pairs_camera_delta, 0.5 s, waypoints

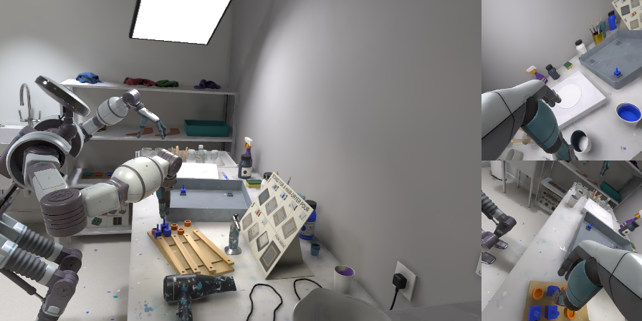R -327 217 1582, -4 100 9, -14 -9 99, 34, tips 22 31 153, 30 86 154, 6 85 154. L -536 -146 2245, -7 96 28, -99 -4 -13, 119, tips 21 14 152, 30 -130 154, 6 -130 154. Base. Camera 1560, 8 -96 -27

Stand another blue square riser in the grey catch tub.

R: position x=+0 y=+27 z=+1 rotation rx=-0.7 ry=-0.6 rz=+0.1 grip=-1 thumb thumb_x=+0 thumb_y=+0 thumb_z=+0 index index_x=+0 index_y=+0 index_z=+0 middle middle_x=+0 middle_y=+1 middle_z=+0 | L: position x=+0 y=+0 z=+0 rotation rx=+0.1 ry=+0.0 rz=+0.1 | base forward=+0 left=+0 turn_left=+0.0
